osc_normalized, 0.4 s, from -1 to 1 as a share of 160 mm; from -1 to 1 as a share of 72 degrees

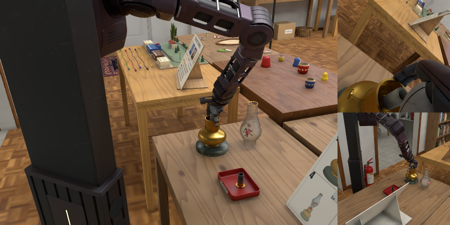R 409 -242 127, 0 1 -100, 84 54 0, 49, tips 7 8 104, 20 70 105, 6 70 105, -9 36 47, -18 35 42. Base. Camera -606 -554 684, 80 40 -44, 42 -91 -5

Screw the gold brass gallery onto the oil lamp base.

[-0.001, 0.002, 0.000, 0.000, 0.000, 0.000, -0.12, -0.097, -0.198, 0.043, 0.019, 0.110, 0.016, 0.008, 0.112, 0.025, 0.000, 0.000, 0.000, 0.000, 0.000, 0.000, 0.000, 0.000, 0.000]
